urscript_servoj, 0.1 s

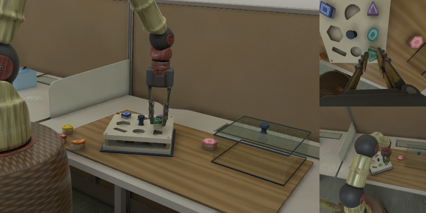R joints -10 17 35 89 0 38 138, 583 98 122, 0 0 -100, 79 -61 0, 28. Torso joints 201. Base. Camera -144 -891 564, 57 76 -31, 81 -58 4
servoj([-0.1749, 0.2995, 0.6090, 1.5609, -0.0015, 0.6718, 2.4000])
rq_move(201)
set_torso([0.201])
set_base([0.000, 0.000, 0.0000])

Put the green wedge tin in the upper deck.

servoj([-0.1694, 0.3053, 0.6172, 1.5630, -0.0063, 0.6555, 2.4424])
rq_move(212)
set_base([0.000, 0.000, -0.0001])
